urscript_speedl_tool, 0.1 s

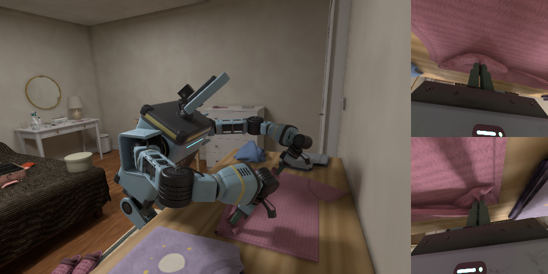R 87 508 757, -48 84 23, -43 1 -91, 3. L 365 482 1129, -48 85 23, -42 0 -91, 6. Base. Camera 1333, -1 24 97, 100 4 0

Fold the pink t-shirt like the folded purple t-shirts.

speedl(in_tool([0.039, 0.006, 0.016, 0.03, -0.19, 0.00]), a=5) # right
rq_move(254) # right
speedl(in_tool([0.084, -0.009, 0.052, 0.01, -0.21, -0.01]), a=5) # left
rq_move(238) # left
set_base([0.000, 0.000, 0.00])
